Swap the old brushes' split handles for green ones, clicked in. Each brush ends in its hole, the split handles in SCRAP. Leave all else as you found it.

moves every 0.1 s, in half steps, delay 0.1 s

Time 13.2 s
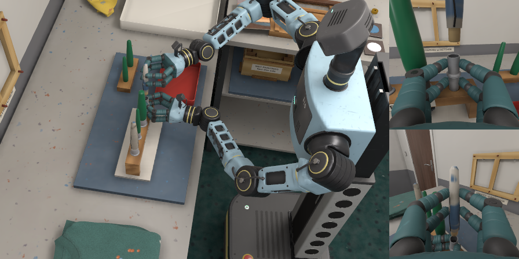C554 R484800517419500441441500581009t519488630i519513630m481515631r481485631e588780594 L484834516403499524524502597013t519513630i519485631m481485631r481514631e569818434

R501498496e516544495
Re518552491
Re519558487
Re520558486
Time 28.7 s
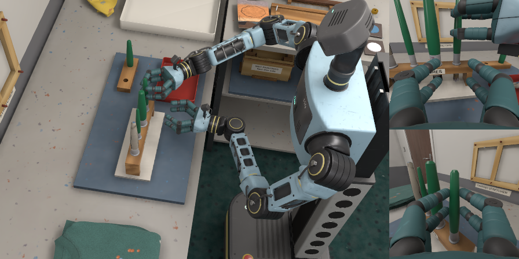C554 R484816517419501441441500581012t519487630i519515631m481517631r481484631e596805585 L505836507404500527527500596044t519530631i519470631m481470631r481530631e578827420

R532500519t500492500i500508500m500507500r500492500 L480498421500526500500
R523496512t500491501i500508500r500492500
Rt500494501m500504500r500496500e511504499
R518492510498502499500t500490501i500509500m500508500r500492500 L494498475499508502500e489486463
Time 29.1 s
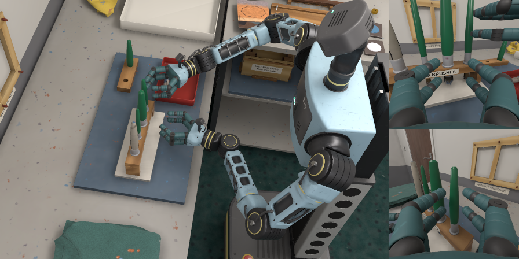C554 R488816520419502442442500581028t519478631i519523631m481523631r481476631e600804587 L502836497408500539539500592044t519530631i519470631m481470631r481530631e576826404

R543482523491510495500 L485498440499520502500e485470419
R557470513482518492500 L472498402500534500500e487448377
R552462471473526487500 L467498375500542500500e495432355
R533460422469532485500e530588426 L464496363502546501500e501422359
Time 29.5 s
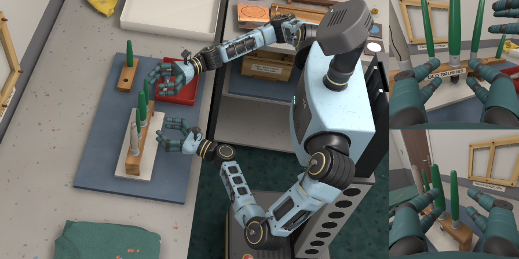C554 R493814523416501446446506584044t519470631i519530631m481530631r481470631e606805587 L499836489413500549549501587044t519530631i519470631m481470631r481530631e574822394

R511464386467536485500e501616380 L463498361502548501500e505416375
R501472365473538487500e486628335 L460500364500546500500e494406392
R497486353484540492500e485624294 L462504369496544499500
R498500351499540497500e496602270 L468504383497538497500
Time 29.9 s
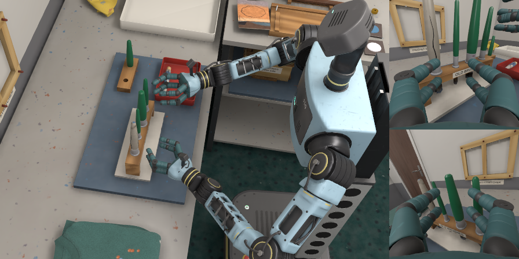C554 R495809507407501462463523590044t519469631i519530631m481530631r481470631e609820573 L493835469427498569569500573044t519530631i519470631m481470631r481530631e574810373

R498518358516540503500e506570270 L475502407497532497500
R498530368528538505500e517538282 L484500435499524497500
R499538379533536507500e519510306 L491500463
R500536394533530507500e512496348
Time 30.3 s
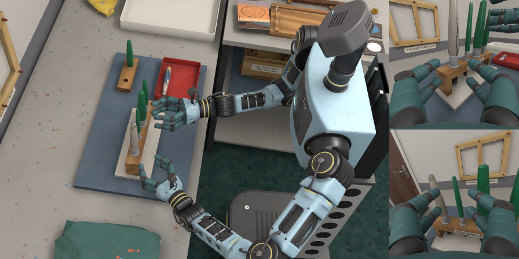C554 R493813486402502483483516597044t519469631i519530631m481530631r481470631e609834539 L489836455439500580580501561044t519530631i519470631m481470631r481530631e569796365

R501528416527524507500e493490403
R501518441521516505500e481492449
Re481496481
hold
